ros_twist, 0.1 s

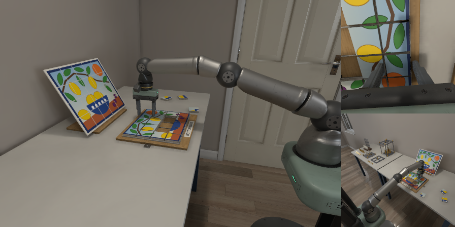R 761 -79 34, 0 0 -100, 100 0 0, 62. Base. Camera 445 789 415, 20 -90 -38, -97 -23 2

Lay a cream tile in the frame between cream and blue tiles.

twist: {linear: {x: 0.001, y: 0.002, z: 0.047}, angular: {x: 0.00, y: 0.00, z: 0.00}}
gripper: {position: 0.068}
cmd_vel: {linear: {x: 0.000, y: 0.000}, angular: {z: 0.00}}
